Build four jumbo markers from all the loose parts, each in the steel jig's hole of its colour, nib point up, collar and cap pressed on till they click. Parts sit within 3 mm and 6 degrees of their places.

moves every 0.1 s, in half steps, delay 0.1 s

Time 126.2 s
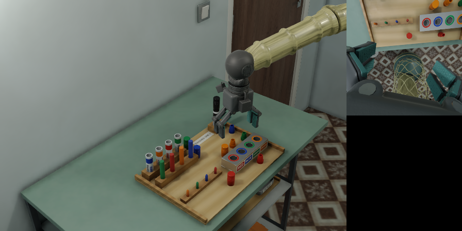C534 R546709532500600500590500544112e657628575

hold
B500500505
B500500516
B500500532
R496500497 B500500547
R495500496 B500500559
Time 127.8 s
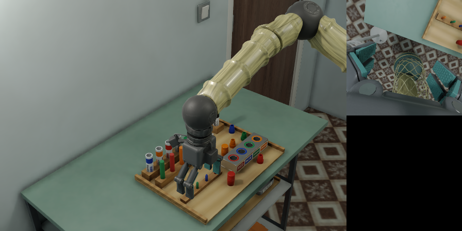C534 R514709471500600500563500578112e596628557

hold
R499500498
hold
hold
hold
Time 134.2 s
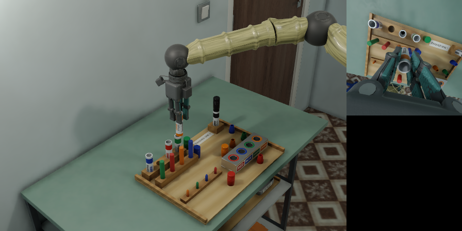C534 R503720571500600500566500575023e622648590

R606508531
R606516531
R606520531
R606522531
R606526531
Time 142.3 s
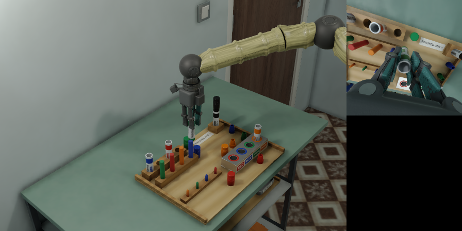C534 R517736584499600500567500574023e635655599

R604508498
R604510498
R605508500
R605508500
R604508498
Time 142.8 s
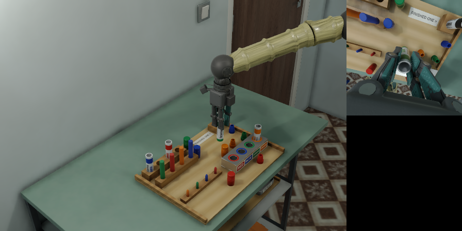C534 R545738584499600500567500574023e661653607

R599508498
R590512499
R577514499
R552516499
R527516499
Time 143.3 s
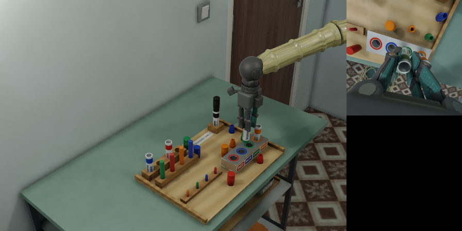C534 R567741584499600500567501574023e681655610

R511510499
hold
hold
hold
R498502501
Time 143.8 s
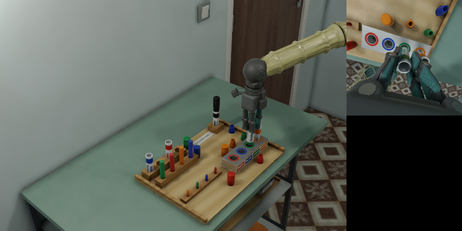C534 R568743584500600500567500574023e682655610

R498506501
R499512498
R499518498
R499530498
R500540500
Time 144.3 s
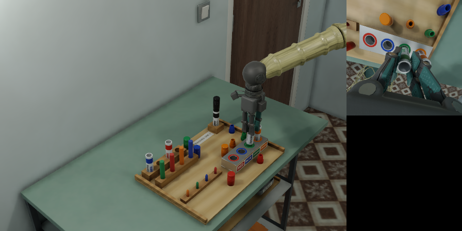C534 R568746584500600500567500574022e681656611

R500540500
R502532499
R501518497
hold
hold
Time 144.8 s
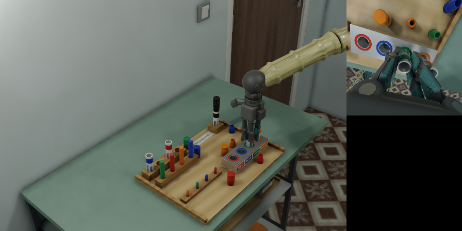C534 R568754584500600500567500574023e680659611

R500500500500500500513
hold
hold
hold
R499492498
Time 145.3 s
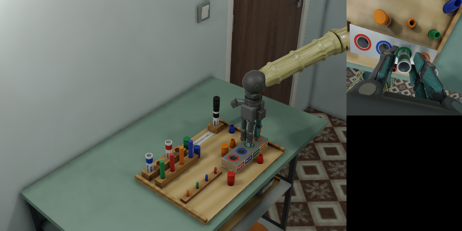C534 R568754584500600500567500574036e680659611

R499482498
R499464498e506494499
R496444497
R481436494
R454440486
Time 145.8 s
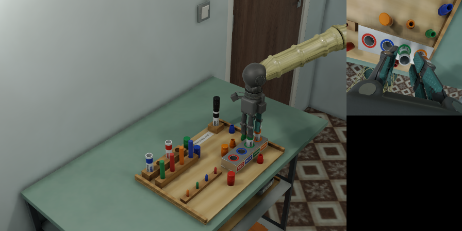C534 R568745584500600500567500574036e681657611

R426456477499500498503
R407474471
R399486469
R399494469
R397498470
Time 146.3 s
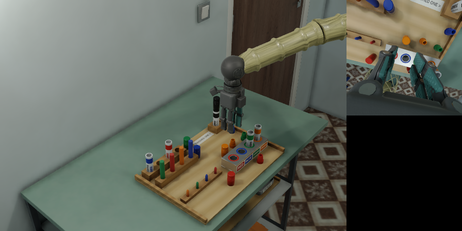C534 R546736577501600499567500574039e662651607

R396504468501500502500
R396508468
R397508470
R397510470
R397512470
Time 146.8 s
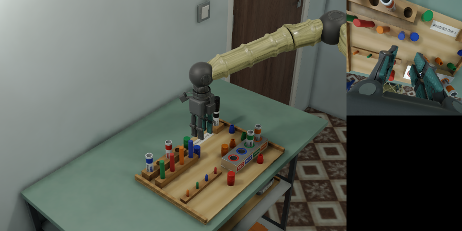C534 R518738569501600499567500574039e635652598

R397512470
R397512470
R397512470
R398516471
R403516473
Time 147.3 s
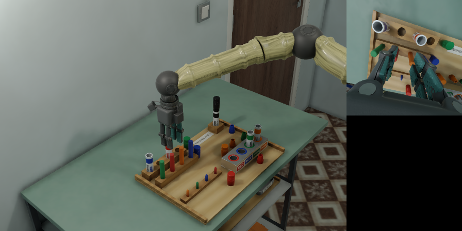C534 R488741559501600499567500574039e604660580

R413516474
R435514481
R459514488
R479508495
R493504499
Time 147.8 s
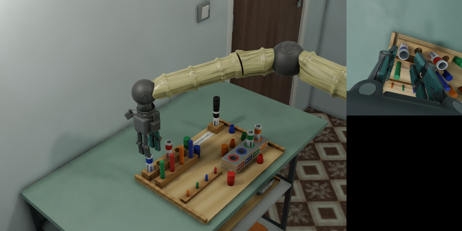C534 R472745555501600499567500574039e590666568

hold
hold
hold
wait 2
R501500502
hold
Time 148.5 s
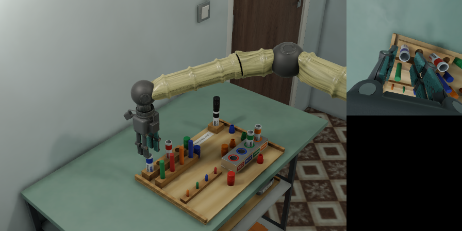C534 R472745555500600500567500574039e590666568

hold
hold
R500508500
R499520498500498500500
R499538498
R500548500
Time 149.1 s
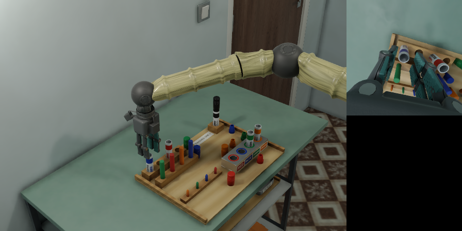C534 R472747555500600499567500575039e590667568

R500542500
R500526500
R502512499
hold
hold
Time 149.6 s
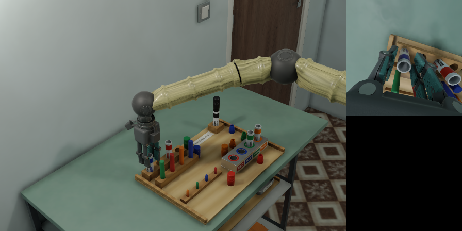C534 R472756555500600499566500575039e589672568

R500498500500500500481
hold
hold
hold
R499498498
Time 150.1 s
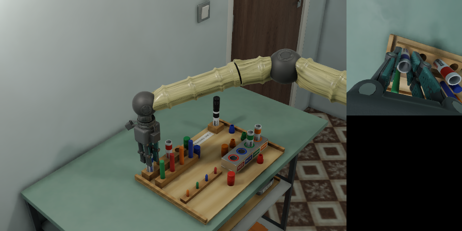C534 R472756555500600499566500575023e589672568

R499488498
R500474500500500500495
R503450501
R504430500
R514414501
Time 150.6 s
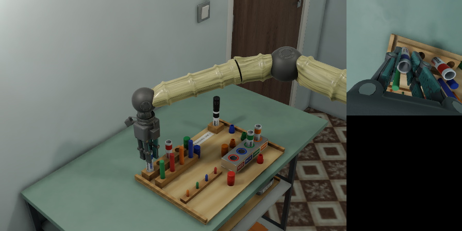C534 R472749555500600499566500575023e591667569

R531408506
R555418513
R578436517
R593458520
R598476522
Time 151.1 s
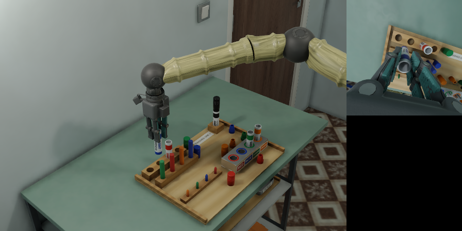C534 R483729557500600500566500575023e602655577

R603492521
R604502523
R604512523
R603516521
R605522520
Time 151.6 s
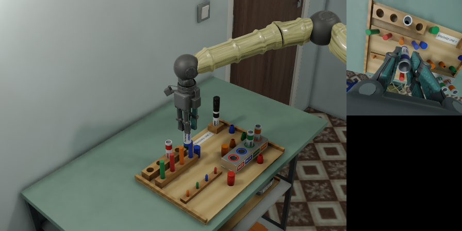C534 R513727564499600500566501575023e631649595

R603524521
R601524522
R601524522
R602528520
R597532520
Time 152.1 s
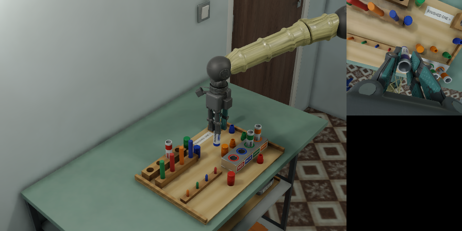C534 R538733570500600500566501575023e651650604

R587534518
R571532514
R546528509
R523522504
R507514501
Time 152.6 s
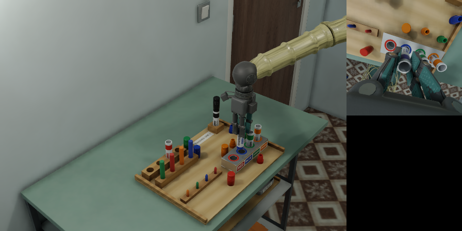C534 R559741574500600499566501575023e671654609

hold
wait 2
R499498498
hold
R498498496
hold
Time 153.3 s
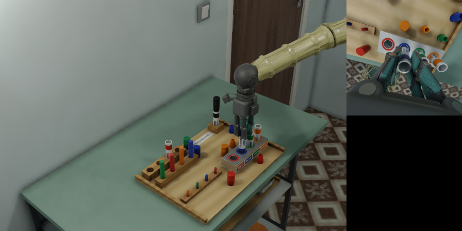C534 R559743574500600499566500575023e671654609

hold
hold
R500502500502500499500
R500506500
R499510498
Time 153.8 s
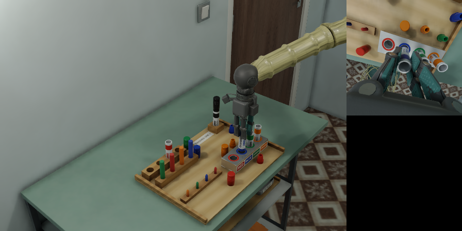C534 R559743574501600500566500575023e670654609

R499516498
R500530500
R500542500
R500542500
R500532500
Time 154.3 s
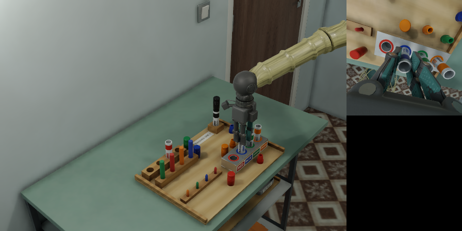C534 R559752574501600500566499575023e668657609

R499518498
hold
hold
hold
R502498499500500500513
hold
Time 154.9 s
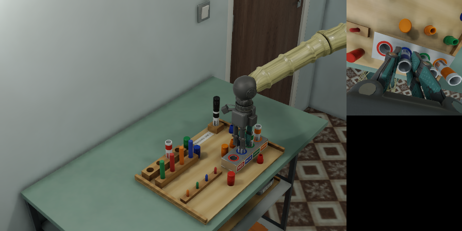C534 R559754574501600500566500575023e668658610

hold
hold
R500494500
R500482500
R497462499
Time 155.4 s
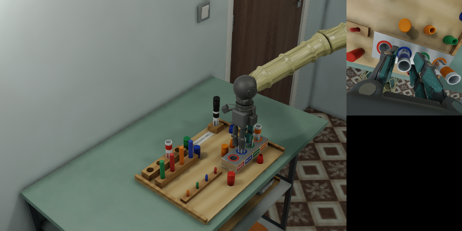C534 R559753574501600500566499575036e668658610

R495444498
R477440499
R447450499e458484489
R416466500499500498503e425494484
R397484499
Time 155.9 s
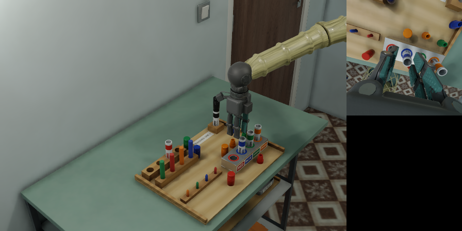C534 R549739574501600500566499575039e661652607

R390496499
R388500500
R388506500
R388510500502500504500
R388512500
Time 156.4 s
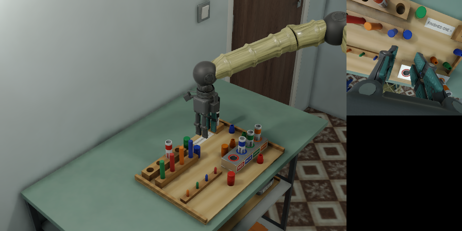C534 R522739574502600499566499575039e639654600

R388512500
R393514499
R404518500
R426516502
R451514502
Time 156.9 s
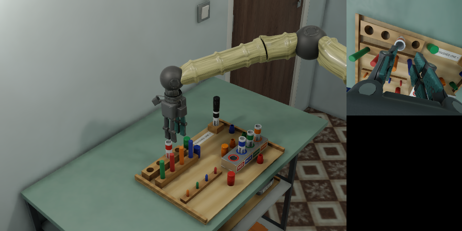C534 R494743574501600499566500575039e613661588

R476510502
hold
hold
R500500500
hold
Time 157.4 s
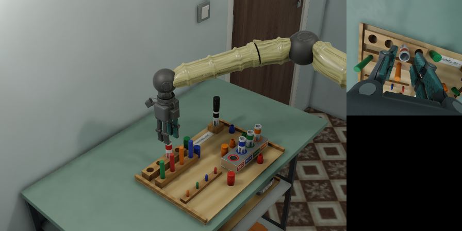C534 R490745574500600500566500575039e607663584

R500504500
R500514500
R500528500
R500544500
R500546500
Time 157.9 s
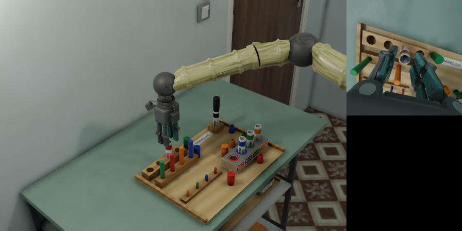C534 R489751574500600500566500575039e607667584

R500536500
R500520500
hold
hold
R502498499500500500481
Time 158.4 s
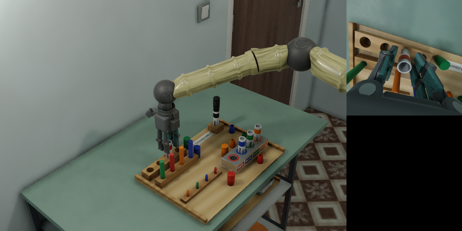C534 R489756574500600500566500575039e606669584

hold
hold
hold
R499498498
R499488498500500500495
R500476500
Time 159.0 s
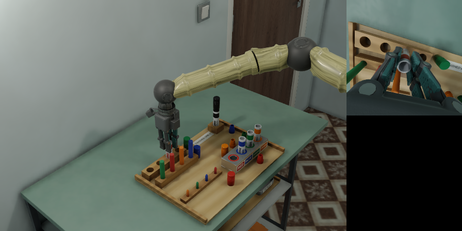C534 R489756574500600500566500575023e606669584

R500454500
R502432499
R510414497
R522404495
R544412492
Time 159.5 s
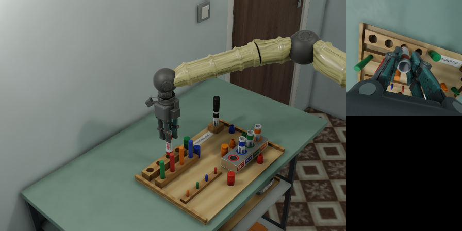C534 R491739574500600500566500575023e610659585

R567430489
R586458487
R596482484
R601504484
R601518484
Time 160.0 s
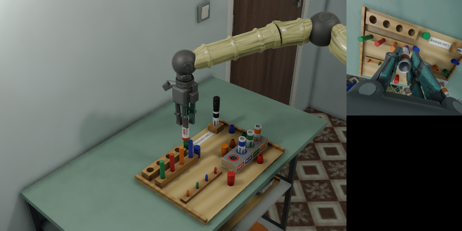C534 R509726571499600501566500575023e626650593

R600528482
R598530483
R598534483
R596540484
R584542486
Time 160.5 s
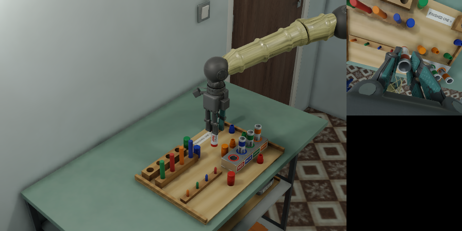C534 R538734567500600500566500575023e652650604

R565540490
R541534491
R519526494
R505514497
hold
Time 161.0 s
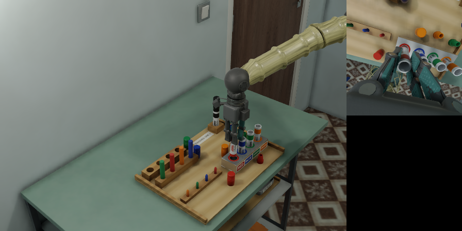C534 R550742565500600500566500575023e659652606

hold
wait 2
R500502500
R502506499
R502512499
R500518500
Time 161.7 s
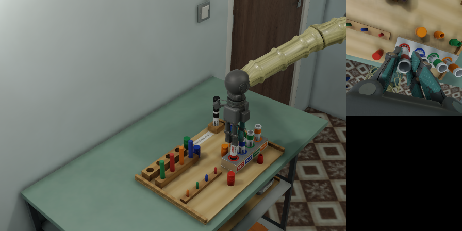C534 R550743565500600500566500575023e659653606

R499530498
R499540498
R500540500
R500532500
R500518500
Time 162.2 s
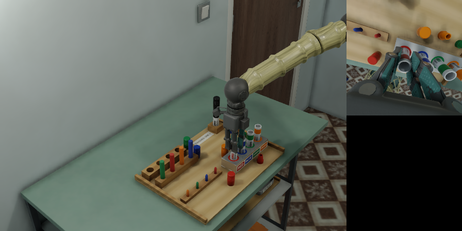C534 R550752565501600500566500575023e657657607

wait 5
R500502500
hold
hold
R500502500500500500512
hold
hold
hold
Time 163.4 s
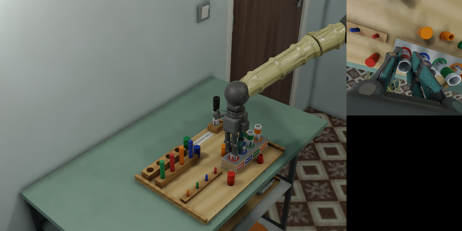C534 R550754565500600500566500575023e657657607

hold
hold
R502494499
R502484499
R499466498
